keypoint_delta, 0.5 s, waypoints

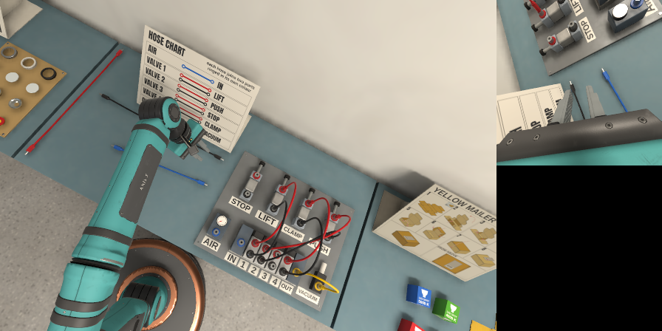R -16 817 300, 48 87 -13, -58 21 -79, 26. Base. Camera 961, 16 94 31, 99 -17 0

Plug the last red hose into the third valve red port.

R335481571505493543476520578 B500500500
